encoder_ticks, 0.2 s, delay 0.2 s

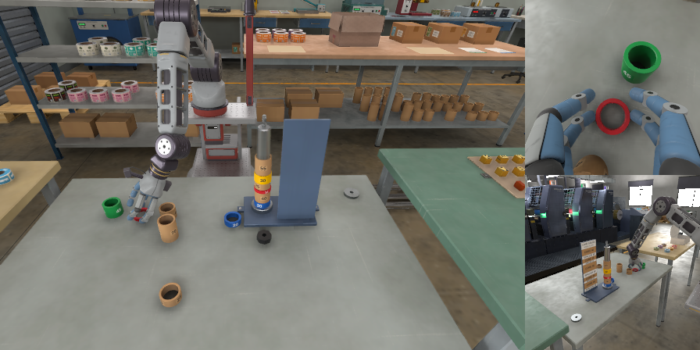R joints 4 52 100 111 -35 38, 920 -181 745, 18 -55 -82, -95 -32 0, 48, tips 18 -32 147, 18 32 147, -18 34 147, -18 -34 147. Torso joints 349. Base. Camera 1618 167 1368, -82 6 -57, 5 100 2
2098,2635,3181,3306,1655,2483,48,18,-32,147,18,32,147,-18,34,147,-18,-34,147,349,0,0,2048

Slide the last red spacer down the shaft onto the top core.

2097,2609,3203,3290,1656,2481,45,18,-31,147,18,31,146,-18,30,147,-18,-31,146,349,0,0,2048
